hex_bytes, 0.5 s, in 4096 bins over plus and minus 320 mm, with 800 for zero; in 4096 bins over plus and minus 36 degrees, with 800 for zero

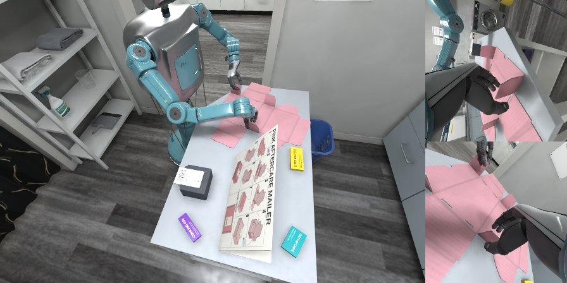R 134 768 664, 9 99 -6, 51 1 86, 37, tips 16 21 124, 21 73 125, 4 73 125. L 98 769 966, 47 84 -28, 51 0 86, 41, tips 15 -17 124, 21 -73 126, 4 -73 125. Base. Camera 833, -6 81 59, 100 8 0

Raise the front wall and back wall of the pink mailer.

80280B8087F780280BC6E80081C7FF8007DB8008007D17FF8057F080A8047E17FEBDA8017DA80180083580080082D800800800800
